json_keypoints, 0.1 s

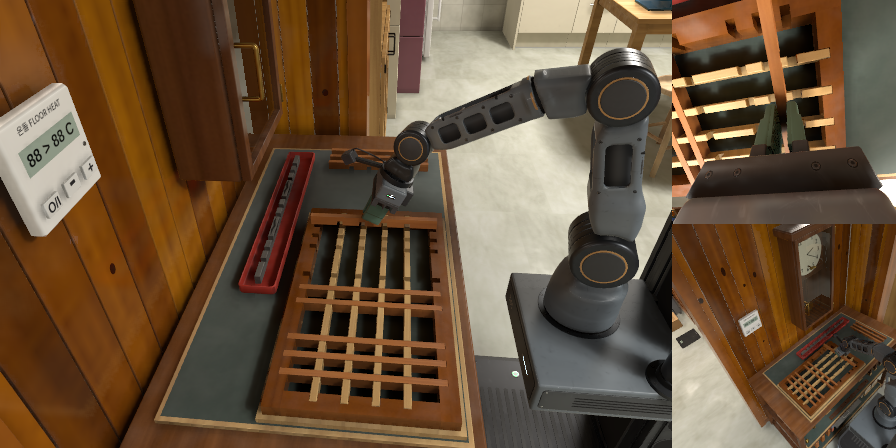R 495 -82 871, 42 0 -91, 0 -100 0, 11. Camera 455 761 1488, 11 -79 -61, -99 -12 -3
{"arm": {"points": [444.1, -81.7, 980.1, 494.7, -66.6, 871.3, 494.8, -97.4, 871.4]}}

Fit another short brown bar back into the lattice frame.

{"arm": {"points": [443.0, -28.1, 980.0, 493.5, -17.9, 871.1, 493.6, -37.9, 871.1]}}
